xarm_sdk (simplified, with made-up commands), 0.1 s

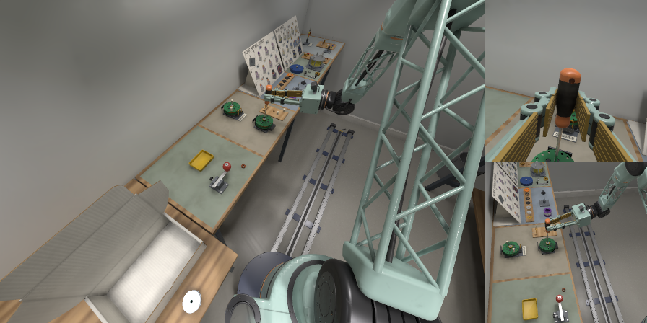R 839 170 217, 27 95 -16, 96 -27 2, 32. Base. Camera 51 218 725, 57 7 -82, 12 -99 0
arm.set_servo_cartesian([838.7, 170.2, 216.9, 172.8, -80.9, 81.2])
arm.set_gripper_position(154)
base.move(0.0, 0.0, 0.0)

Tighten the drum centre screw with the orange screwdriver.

arm.set_servo_cartesian([836.2, 172.1, 213.9, 179.0, -80.2, 66.7])
arm.set_gripper_position(50)
base.move(0.0, -0.1, 0.0)
